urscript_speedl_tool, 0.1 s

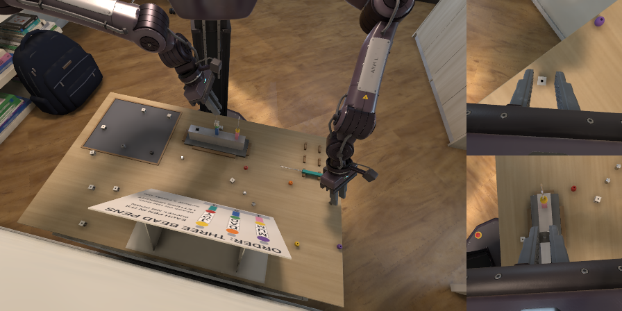R -23 533 481, 49 86 -11, -21 0 -98, 13. L 378 669 244, 30 87 -40, -81 0 -59, 28. Base. Camera 786, 5 86 50, 100 -5 0

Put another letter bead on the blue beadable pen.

speedl(in_tool([-0.017, -0.002, 0.025, 0.00, 0.00, 0.00]), a=5) # right
rq_move(255) # right
speedl(in_tool([-0.013, -0.005, 0.029, 0.00, 0.00, 0.00]), a=5) # left
rq_move(189) # left
set_base([0.000, 0.000, 0.00])
